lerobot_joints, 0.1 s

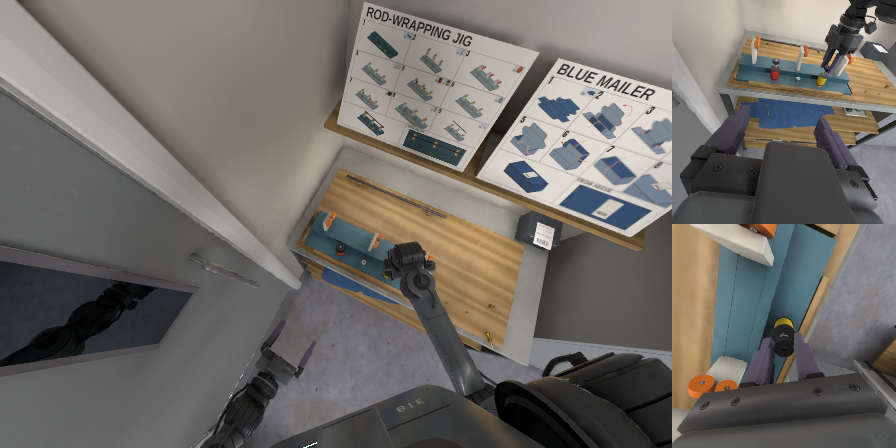R joints -22 0 -1 109 10 -88 -84, 300 -251 111, -1 0 -100, -97 25 1, 30. L joints -52 31 -15 120 -16 4 -2, 201 104 201, 60 -68 -42, -75 -66 0, 94. Torso joints 650. Base. Camera 213 -17 957, 34 -11 -93, -31 -95 0
{"right_j1.pos": -21.8, "right_j2.pos": 0.2, "right_j3.pos": -1.3, "right_j4.pos": 109.3, "right_j5.pos": 9.5, "right_j6.pos": -87.9, "right_j7.pos": -83.7, "right_grip.pos": 32, "left_j1.pos": -51.7, "left_j2.pos": 31.3, "left_j3.pos": -15.3, "left_j4.pos": 119.6, "left_j5.pos": -15.9, "left_j6.pos": 3.8, "left_j7.pos": -2.0, "left_grip.pos": 100, "t1.pos": 650.2, "forward.pos": 0.0, "left.pos": 0.0, "turn_left.pos": 0.0}

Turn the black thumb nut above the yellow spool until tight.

{"right_j1.pos": -21.1, "right_j2.pos": 0.7, "right_j3.pos": -2.5, "right_j4.pos": 108.8, "right_j5.pos": 9.8, "right_j6.pos": -87.8, "right_j7.pos": -82.9, "right_grip.pos": 32, "left_j1.pos": -51.6, "left_j2.pos": 31.3, "left_j3.pos": -15.3, "left_j4.pos": 119.7, "left_j5.pos": -16.0, "left_j6.pos": 3.7, "left_j7.pos": -1.9, "left_grip.pos": 100, "t1.pos": 650.2, "forward.pos": 0.1, "left.pos": 0.0, "turn_left.pos": 0.0}
